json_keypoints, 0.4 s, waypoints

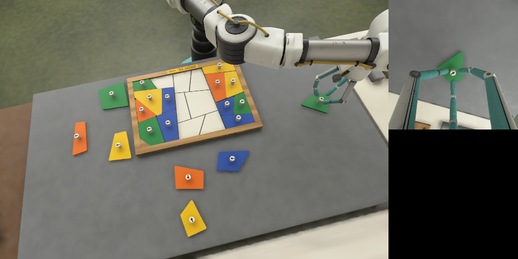R 686 29 46, 0 0 -100, -84 55 0, 29, tips 0 -21 200, 18 11 200, -18 10 199. Base. Camera 743 -565 700, -33 20 -92, 58 81 -4
{"arm": {"points": [686.7, 29.0, 165.9, 706.8, 15.5, 45.9, 665.9, 42.4, 46.0], "thumb": [0.0, -21.1, 199.9], "index": [17.8, 10.5, 199.5], "middle": [-17.9, 10.3, 199.5]}, "base": [0.0, 0.0, 0.000]}

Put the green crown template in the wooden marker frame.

{"arm": {"points": [687.5, 28.4, 139.6, 704.0, 17.1, 19.6, 670.0, 39.4, 19.7], "thumb": [0.0, -15.1, 199.9], "index": [13.8, 7.5, 199.5], "middle": [-13.9, 8.3, 199.5]}, "base": [0.0, 0.1, 0.000]}
